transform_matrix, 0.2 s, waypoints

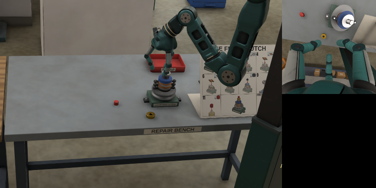R 360 105 203, 0 0 -100, -82 -57 0, 50, tips 0 -33 152, 29 17 152, -29 17 152. Base. Camera -626 1405 1087, 54 -66 -53, -73 -68 9
matrix: 0.570 -0.822 0.001 0.360 -0.822 -0.570 0.003 0.105 -0.002 -0.003 -1.000 0.203; gripper: 0.050; thumb: 0.000 -0.033 0.152; index: 0.029 0.017 0.152; middle: -0.029 0.017 0.152
base: 0.000 0.000 0.000

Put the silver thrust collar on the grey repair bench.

matrix: 0.489 -0.873 -0.001 0.377 -0.873 -0.489 0.000 0.059 -0.001 0.001 -1.000 0.205; index: 0.029 0.016 0.152; middle: -0.028 0.017 0.152
